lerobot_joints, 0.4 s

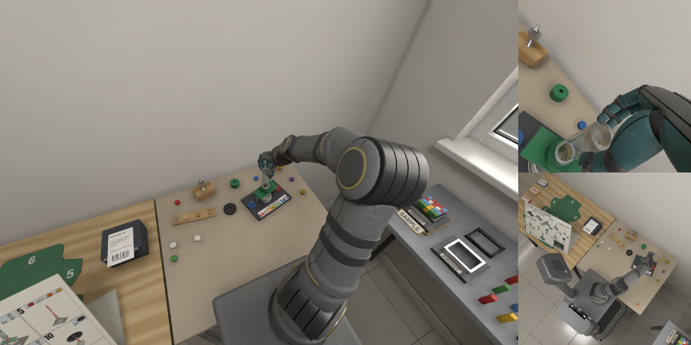R joints 70 21 51 118 16 16 -47, 485 -110 173, 2 3 -100, 99 13 2, 39, tips 12 13 104, 18 65 105, 4 65 105. Torso joints 579. Base. Camera 12 126 750, 62 -27 -74, -40 -92 0
{"j1.pos": 69.7, "j2.pos": 21.4, "j3.pos": 50.6, "j4.pos": 118.4, "j5.pos": 16.3, "j6.pos": 16.0, "j7.pos": -47.3, "grip.pos": 48, "thumb_x.pos": 12.3, "thumb_y.pos": 13.3, "thumb_z.pos": 104.3, "index_x.pos": 17.8, "index_y.pos": 64.6, "index_z.pos": 105.4, "middle_x.pos": 3.6, "middle_y.pos": 65.4, "middle_z.pos": 105.3, "t1.pos": 578.7, "forward.pos": 0.0, "left.pos": 0.0, "turn_left.pos": 0.0}

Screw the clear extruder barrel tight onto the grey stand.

{"j1.pos": 70.0, "j2.pos": 47.1, "j3.pos": 57.2, "j4.pos": 91.3, "j5.pos": 1.3, "j6.pos": 56.6, "j7.pos": -85.5, "grip.pos": 48, "thumb_x.pos": 12.5, "thumb_y.pos": 13.1, "thumb_z.pos": 104.3, "index_x.pos": 17.8, "index_y.pos": 64.6, "index_z.pos": 105.4, "middle_x.pos": 3.7, "middle_y.pos": 65.2, "middle_z.pos": 105.3, "t1.pos": 578.9, "forward.pos": 0.1, "left.pos": -0.1, "turn_left.pos": 0.0}
